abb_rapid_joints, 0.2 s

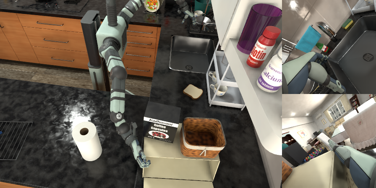R joints 121 57 -51 54 -33 33 92, 437 -823 116, 99 -9 -14, -10 -99 -10, 0, tips 54 80 67, 20 67 88, 4 71 94, -11 68 89. L joints 142 42 39 80 51 -17 -51, 599 346 183, 0 0 -100, -100 0 0, 81, tips 13 10 103, 18 -89 104, 3 -89 105, -11 -90 102. Torso joints 669. Camera 425 -1215 995, -9 66 -75, 99 15 2
T_ROB_R: MoveAbsJ [121.0,57.3,-51.4,54.3,-33.3,33.0,92.0], vmax, fine, tool0;
T_ROB_R: g_MoveTo 0.0;
T_ROB_R: Set_thumb [54.5,80.0,67.1];
T_ROB_R: Set_index [19.5,67.3,88.4];
T_ROB_R: Set_middle [3.7,71.0,93.7];
T_ROB_R: Set_ring [-11.1,68.0,89.1];
T_ROB_L: MoveAbsJ [141.8,42.3,39.1,79.9,51.1,-17.4,-51.2], vmax, fine, tool0;
T_ROB_L: g_MoveTo 80.6;
T_ROB_L: Set_thumb [12.6,10.3,103.3];
T_ROB_L: Set_index [17.8,-89.0,104.3];
T_ROB_L: Set_middle [3.4,-89.5,105.3];
T_ROB_L: Set_ring [-10.6,-90.1,102.1];
Set_torso [669.4];

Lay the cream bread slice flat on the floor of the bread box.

T_ROB_R: MoveAbsJ [126.7,52.2,-55.6,66.1,-33.6,36.9,89.2], vmax, fine, tool0;
T_ROB_R: Set_index [19.5,67.2,88.4];
T_ROB_R: Set_middle [3.7,70.9,93.6];
T_ROB_R: Set_ring [-11.3,65.9,88.9];
T_ROB_L: MoveAbsJ [141.8,42.4,39.0,79.7,51.0,-17.5,-51.4], vmax, fine, tool0;
Set_torso [668.6];
